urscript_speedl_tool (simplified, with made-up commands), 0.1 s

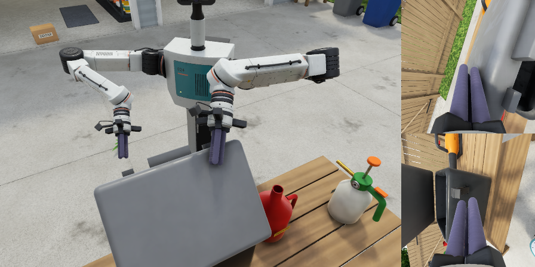R -308 730 707, 11 54 -84, -91 39 13, 9. L 36 516 479, -12 59 -80, -77 45 45, 8. Camera 1056, -1 66 75, 100 1 0

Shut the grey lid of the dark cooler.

right: speedl(in_tool([-0.020, 0.011, 0.055, -0.03, 0.06, 0.08]), a=5)
right: rq_move(255)
left: speedl(in_tool([0.067, 0.206, 0.085, -0.20, 0.18, 0.11]), a=5)
left: rq_move(255)
